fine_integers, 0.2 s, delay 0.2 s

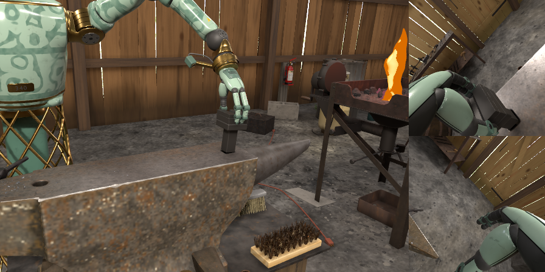R 426 -275 1017, 0 0 -100, 100 0 0, 81, tips 13 -10 103, 18 89 104, 3 90 105. L 451 435 909, 4 0 -100, -100 1 -4, 50, tips 12 -7 105, 17 -69 106, 4 -69 106. Camera 1112 -12 1113, -83 47 -31, 48 87 3
42635,-27461,101669,-22211,-22204,36,8060,1258,-1032,10331,1784,8896,10429,337,8961,10529,45125,43510,90900,-21910,22196,-448,4971,1237,-676,10474,1715,-6891,10556,364,-6922,10569

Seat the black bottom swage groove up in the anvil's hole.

42576,-27564,101673,-22214,-22201,19,8060,1258,-1031,10331,1784,8896,10429,337,8960,10529,45137,43495,90606,-21909,22182,-442,3504,1440,-4390,9572,1671,-4489,10058,361,-5433,10199
